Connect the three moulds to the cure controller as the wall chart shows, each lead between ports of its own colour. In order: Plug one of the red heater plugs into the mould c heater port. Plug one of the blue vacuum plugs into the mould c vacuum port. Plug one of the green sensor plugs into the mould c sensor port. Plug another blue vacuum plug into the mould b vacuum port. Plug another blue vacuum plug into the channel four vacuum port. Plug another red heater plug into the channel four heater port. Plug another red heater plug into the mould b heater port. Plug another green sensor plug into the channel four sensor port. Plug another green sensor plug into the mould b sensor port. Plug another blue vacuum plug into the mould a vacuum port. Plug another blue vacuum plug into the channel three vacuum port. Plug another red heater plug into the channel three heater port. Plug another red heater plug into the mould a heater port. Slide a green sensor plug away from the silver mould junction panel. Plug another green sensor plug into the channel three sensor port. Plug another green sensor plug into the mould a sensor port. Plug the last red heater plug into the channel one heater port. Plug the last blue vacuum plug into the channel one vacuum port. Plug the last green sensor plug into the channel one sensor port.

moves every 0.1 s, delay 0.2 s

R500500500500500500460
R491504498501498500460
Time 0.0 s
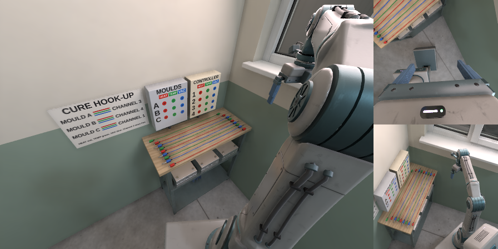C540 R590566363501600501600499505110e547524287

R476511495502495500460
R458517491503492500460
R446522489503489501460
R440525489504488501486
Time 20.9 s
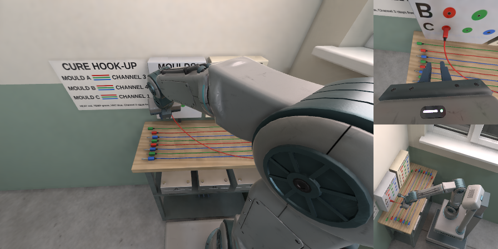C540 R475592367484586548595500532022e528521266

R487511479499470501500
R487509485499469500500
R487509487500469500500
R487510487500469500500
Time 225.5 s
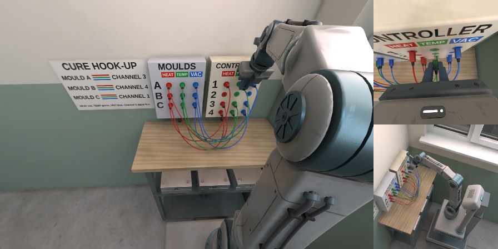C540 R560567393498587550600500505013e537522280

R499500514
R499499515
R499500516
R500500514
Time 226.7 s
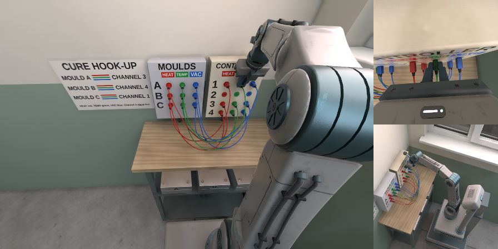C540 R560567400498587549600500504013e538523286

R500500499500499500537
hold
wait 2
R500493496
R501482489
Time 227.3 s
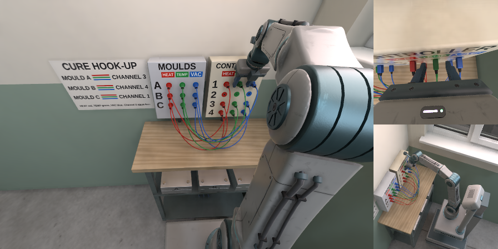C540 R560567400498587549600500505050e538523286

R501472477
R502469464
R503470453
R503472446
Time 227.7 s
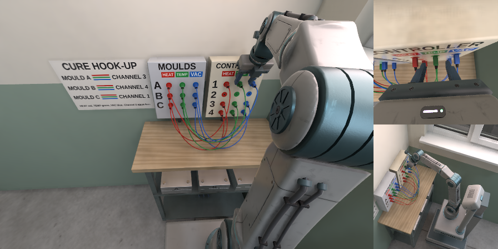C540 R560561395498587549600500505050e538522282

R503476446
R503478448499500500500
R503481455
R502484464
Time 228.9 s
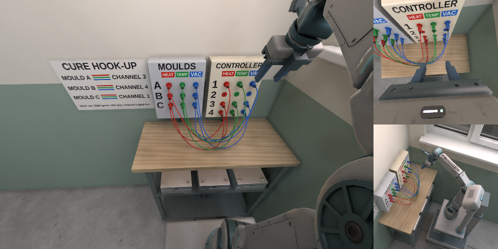C540 R562543359498587549600500504050e533522254

hold
hold
hold
hold
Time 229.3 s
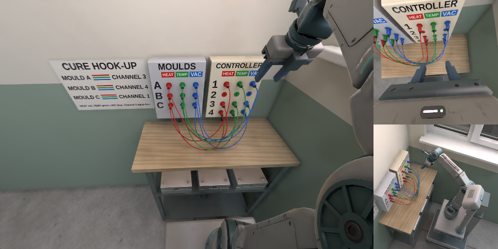C540 R562543359498587549600500504050e533522254

done
